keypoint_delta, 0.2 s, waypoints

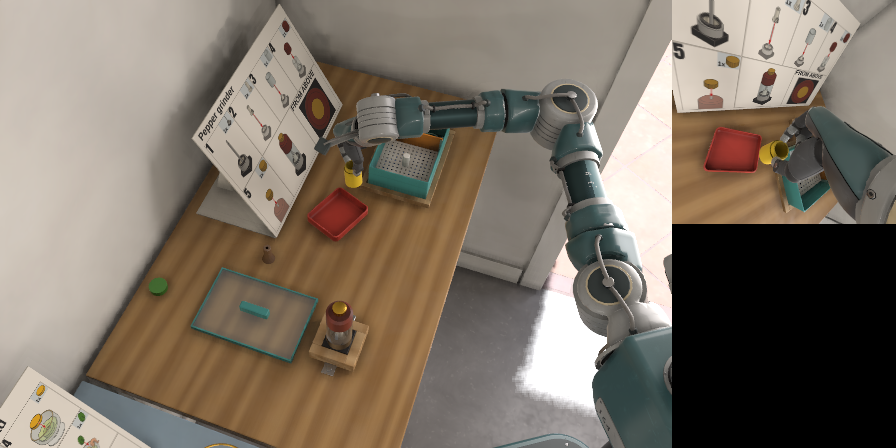R 34 1059 876, 10 99 -7, -44 11 89, 15, tips 15 26 124, 15 67 125, 6 45 63, -10 42 56, -22 42 51. Base. Camera 1205, 0 82 57, 100 0 0

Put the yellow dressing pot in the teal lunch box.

R547500545502500511513498484t501508498i501491498m500500500r500499500l500500500 B500500500
